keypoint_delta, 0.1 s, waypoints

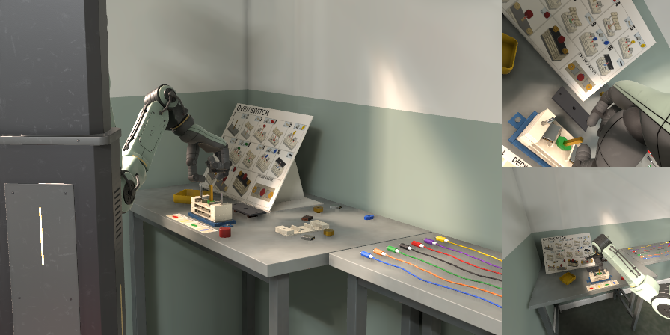R -110 440 2105, 14 97 -21, 84 -1 54, 19, tips 22 30 129, 23 83 130, 8 52 89, -14 48 80. Base. Camera 545, 0 19 98, 100 0 0

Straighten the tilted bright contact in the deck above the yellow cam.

R475523535520484463528483468t500499500i500499500m500500500r500500500 B500500501
